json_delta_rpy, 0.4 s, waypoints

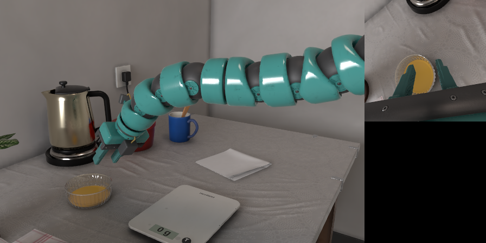R 738 -587 95, 45 -47 -76, -85 -49 -20, 40. Camera 703 227 434, -18 -94 -29, -98 19 0

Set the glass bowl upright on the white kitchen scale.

{"arm": {"position": {"x": -0.9, "y": 0.2, "z": -59.4}, "rotation": {"roll": 0.2, "pitch": 0.1, "yaw": 0.0}}}
